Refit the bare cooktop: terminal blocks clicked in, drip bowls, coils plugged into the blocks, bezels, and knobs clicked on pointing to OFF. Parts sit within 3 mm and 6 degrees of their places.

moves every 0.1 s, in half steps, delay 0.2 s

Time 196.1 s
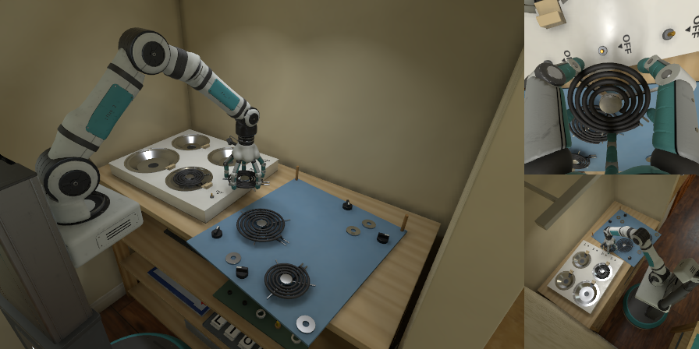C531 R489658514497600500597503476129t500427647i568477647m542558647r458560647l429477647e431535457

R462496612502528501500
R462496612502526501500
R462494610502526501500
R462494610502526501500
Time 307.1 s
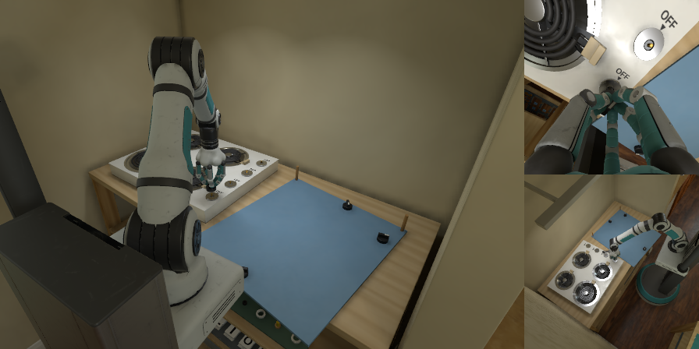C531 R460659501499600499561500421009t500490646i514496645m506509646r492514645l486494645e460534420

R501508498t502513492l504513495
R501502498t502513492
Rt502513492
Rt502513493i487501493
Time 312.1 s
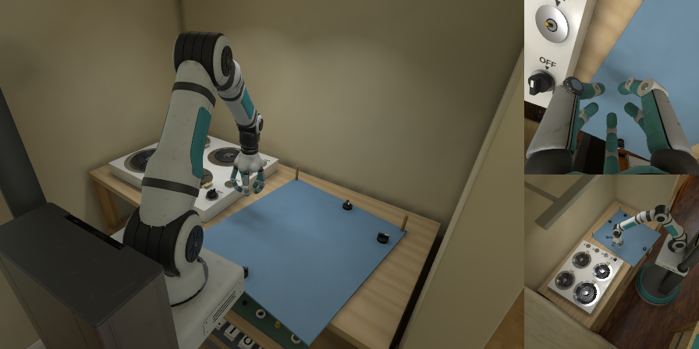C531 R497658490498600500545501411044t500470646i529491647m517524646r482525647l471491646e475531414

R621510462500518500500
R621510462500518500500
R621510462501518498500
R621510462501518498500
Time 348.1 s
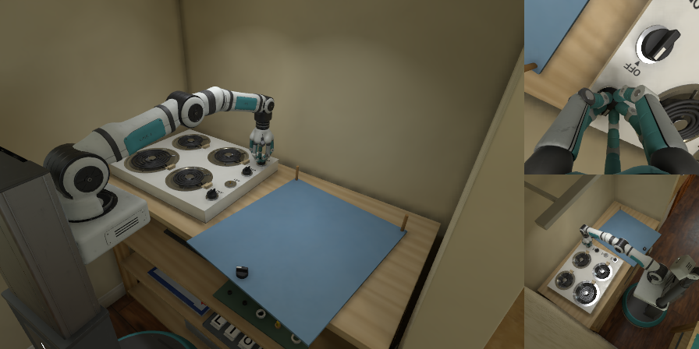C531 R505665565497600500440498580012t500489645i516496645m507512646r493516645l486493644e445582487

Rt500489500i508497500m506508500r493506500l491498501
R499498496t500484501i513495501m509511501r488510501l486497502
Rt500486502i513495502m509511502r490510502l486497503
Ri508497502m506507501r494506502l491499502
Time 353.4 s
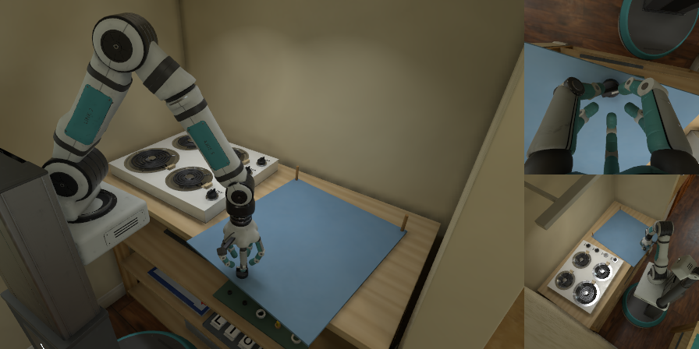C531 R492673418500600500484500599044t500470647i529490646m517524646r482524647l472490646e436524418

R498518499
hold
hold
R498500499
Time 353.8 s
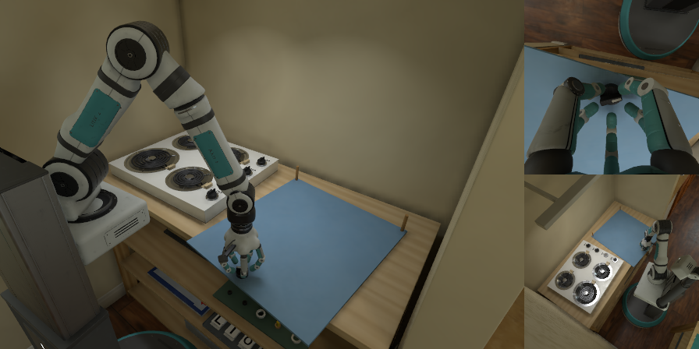C531 R492679418500600500484500599044t500470647i529490646m517524646r482524647l472490646e442528418

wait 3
Rt500504500i498501500m498497500r502497500l503501500
R498500499t500505500i496502500m498496500r503496500l504502500
Rt500505500m498496500r503496500l504502500
R498502499t500505500i496501500m497496500r503496500l504502500
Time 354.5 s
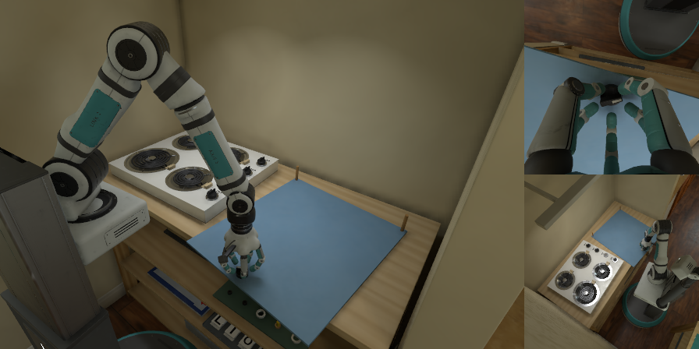C531 R492679418500600500484500599043t500471647i528491646m517524646r482524647l472491646e442528418

Rt500505500i496501500m497496500r503496500l504501500
R500502500t500505500i496501500m497496500r503496500l504501500
Rt500505500i496501500m497496500r503496500l505501500
R498500499t500505500i496502500m497496500r503496500l505501500
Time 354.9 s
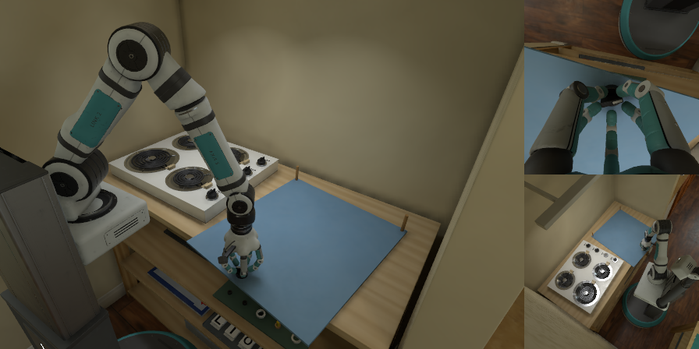C531 R492680418500600500484500599031t500478647i524492646m514519647r486519647l477493647e443528418

R498500499t500505500i496502500m497496500r503496500l505502500
R498502501t500506500i499500500m497496500r503495500l500500499
R498504501t500501499m500500499r503495499l500500499
Rt500500499r504495499
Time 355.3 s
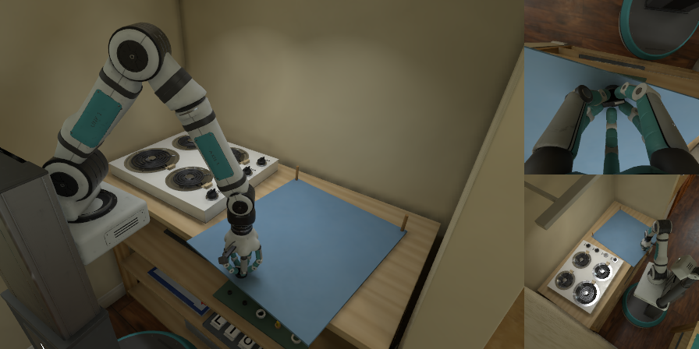C531 R492680418500600500484500599020t500483647i520493647m511516647r489515647l480493647e443528418

Ri501500500r504496500
R498504499r503496500
Rt500501500i499501500r501500500l501500500
Rt500507497i491504496m495492496r505493495l509503496
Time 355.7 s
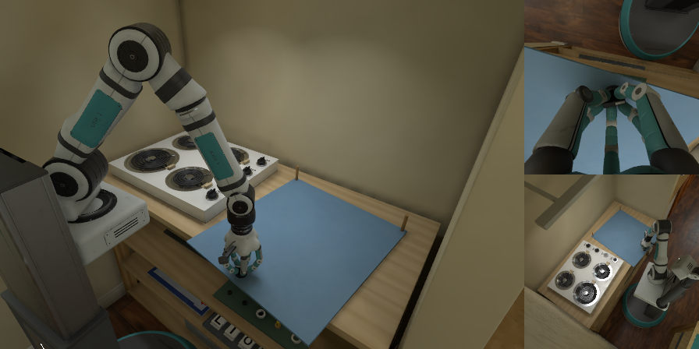C531 R492680418500600500484500599016t500484647i520493647m511516646r493510647l480493647e443528418

Rt500512493i483506491m490486491r509487489l517506491
Rt500515491i478507487m487482487r513483485l521507487
Ri481508488m491484489r511483485
Ri485509490m492486491r510483487
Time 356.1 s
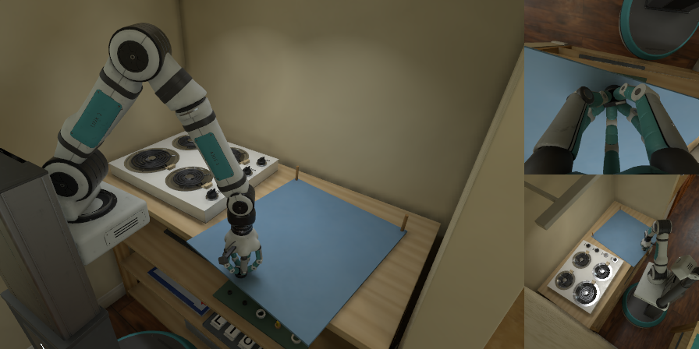C531 R492681418500600500484500599009t500487645i517493646m508513645r495508646l483495646e443529418

Rt500512493i487510491r509483487l518504489
R498498501
R498486501
R498470501500502500500t500508496i493509495m496491495r505487492l513503493
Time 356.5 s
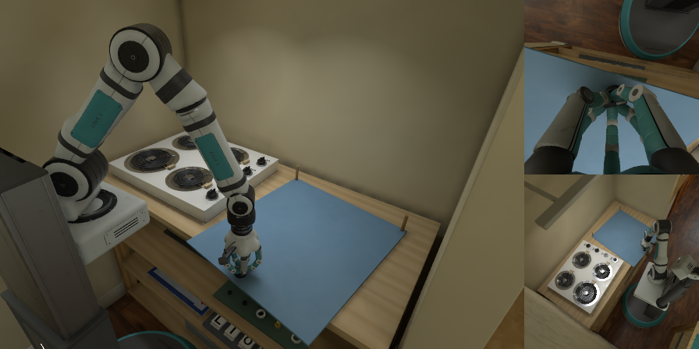C531 R492681418500600500484500599007t500488645i514492644m507512644r496508645l484495645e443529418

R495456517500510500500i494510495m497491495l512502493
R491450537500520500500r504487492
R487454561500534500500r505486491
R484464579500546500500
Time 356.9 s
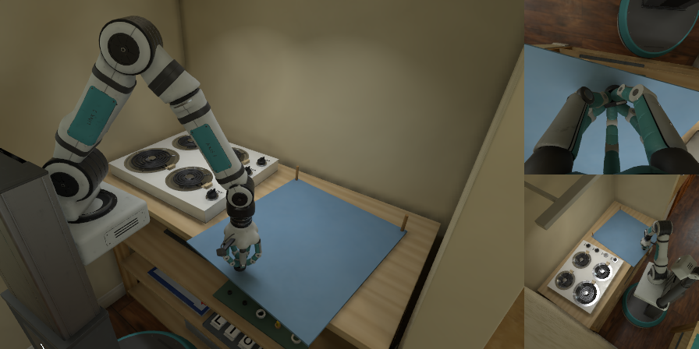C531 R491674420500600500489500599008t500487645i514493645m507513644r495508645l483495645e439525419

R483472589500550500500t499510494i491511493m495489493r506484489l515504491
R484478591500552500500t499511493i489512492m494487492r507482487l517504490
R484480591502552501500t499513492i487513490m493485490r508481485l519505488
R482482591502552501500t499513492r507481486
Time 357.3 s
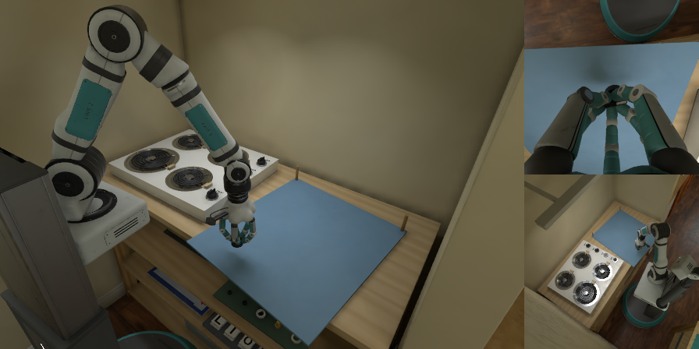C531 R488666438500600499523500597008t500487645i514493645m507512644r495508645l483495645e431521426

R483482589502554501500t499512492i488513490
R485482589502554501500t499512492
R483480589502552501500
R482480591502552501500
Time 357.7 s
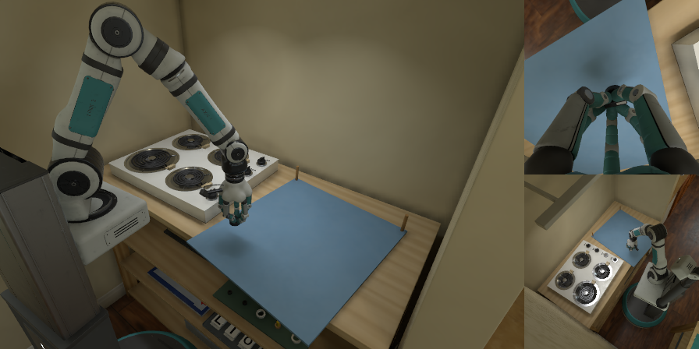C531 R485663458500600500559500581007t500488645i514493644m507512644r495507645l484495645e427520433

R483482589502552501500t499512493i489514491m494485491
R485482589502552501500
R483482589502554501500
R483480589500554500500t499512492i489515491r506480486
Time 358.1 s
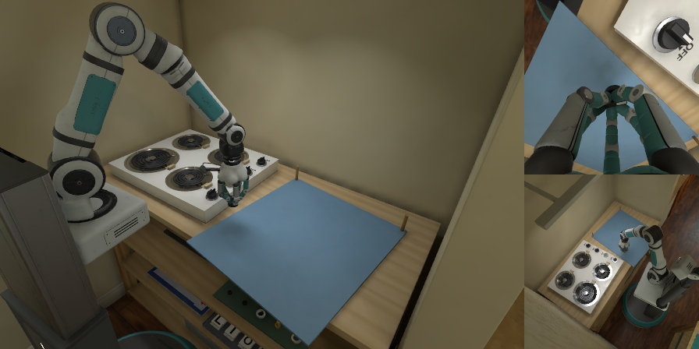C531 R481659478500600500586500552007t500488645i514493644m507512644r495507645l484495645e424520440

R483480589500552500500t499512492
R483482589502552501500t499512492
R484482585502552501500t499512493m495485491
R485480581502550501500t499512493r505480486
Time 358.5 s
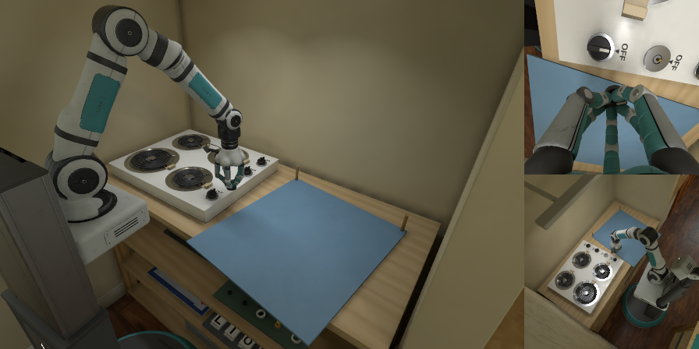C531 R477655498500600499599500514007t500488645i514493644m507512644r495507645l484495645e422522448

R486484571502542501500t498512493i490516491
R490486557502534501500t498512492
R493490540502524501500t498512492r505479486
R495494524500516500500t498508495i495513495m499489495r502484491l514503492
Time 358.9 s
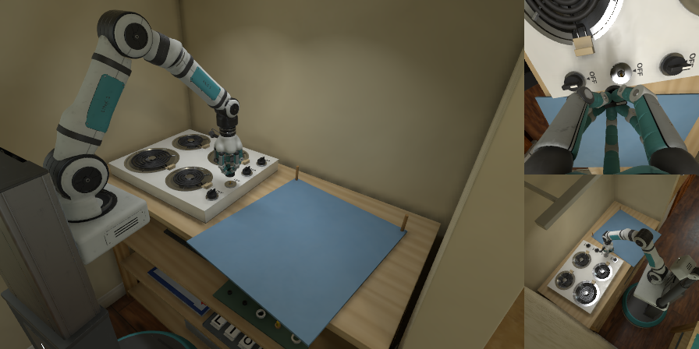C531 R474651516500600500598500480007t500488645i514494644m507513644r495507645l484495645e422525455

R499496510t498508495i495512495m500490495l513503492
R500498500t498508495l513504492
R499498496502500499500t498508496m500489495r503483490
Rt498508495
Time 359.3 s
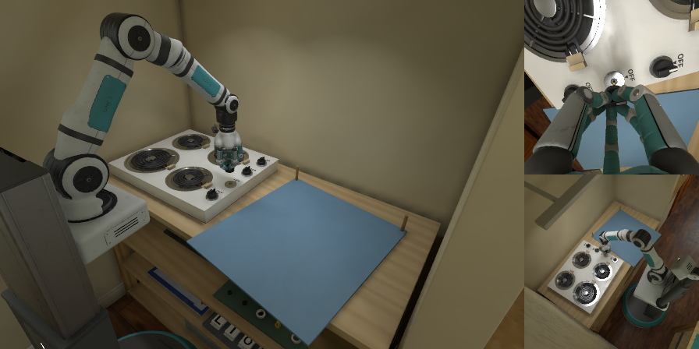C531 R474650521500600499595500470008t500487645i515494645m507513644r495507645l484494645e422527458

R501498498t498508495
Rt498508495
Rt498508495
Rt498508496
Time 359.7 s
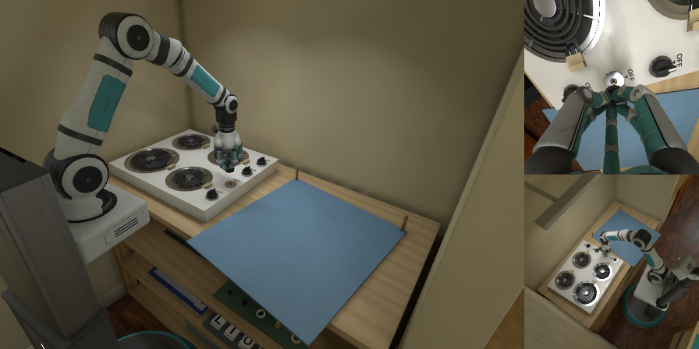C531 R474650521500600500595500470008t500487645i515493645m507513644r495507645l484495645e422526457

Rt498508496m500489495
Rt498508496
Rt498508495
R499510498500496500500t498508495m501489495l513505492
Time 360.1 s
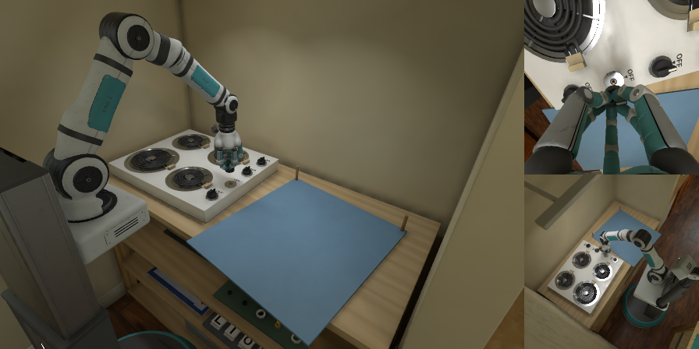C531 R474650521500600500595500470008t500487645i515493645m507513644r495507645l484495645e422526457

R499524496500494500500t498508495
R501536496498492499500t498508495
R501540496498490499500t498508495
R501538498501492498500t498508495
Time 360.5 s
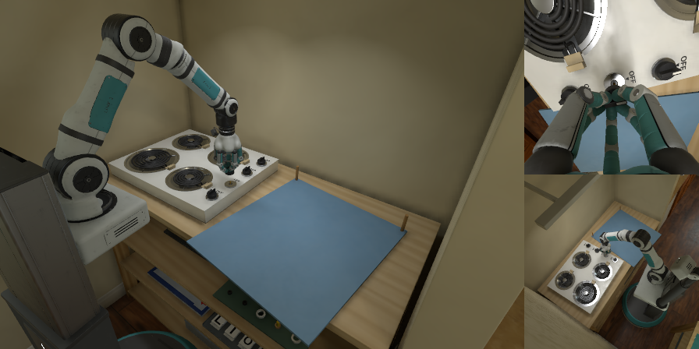C531 R474654520500600500596500473008t500487645i515493645m507513644r495507645l484495645e423527459

R499532498501494498500t498508495
R499522498t498508495
R501514498t498508496
Rt498508496r502484491
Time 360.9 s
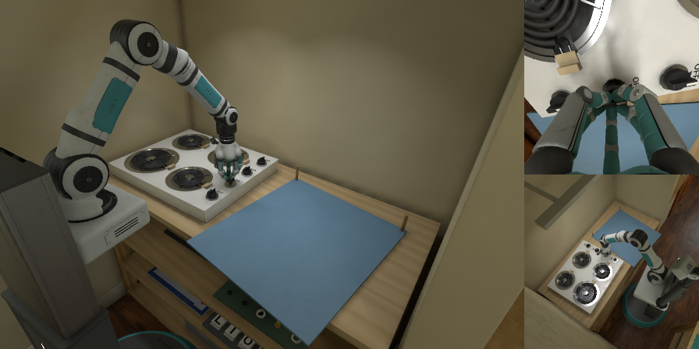C531 R474662520501600499598499478008t500487645i515493645m507513644r495507645l484495645e425531462

Rt498510495i493514494m500487495r503483490l515505491
Rt498508495i495512495m501488495l513505492
R499498498t498508495r502484490
Rt498508495m501488495r503483490
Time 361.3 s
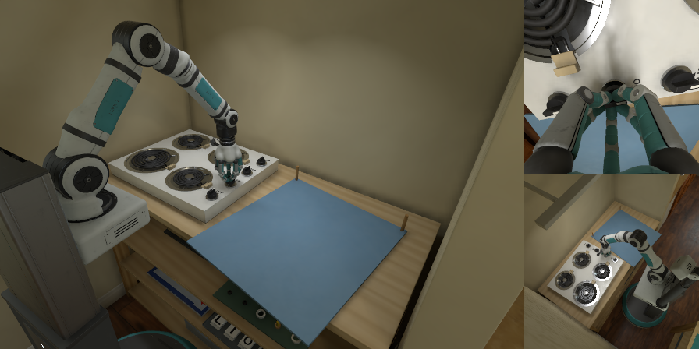C531 R474664520501600499598499478008t500487645i515494645m507513644r495507645l484495645e426531463

Rt498508495
Rt498508495
R499498496t498508496
Rt498508496
Rt498508496
Rt498508495
Rt498508495
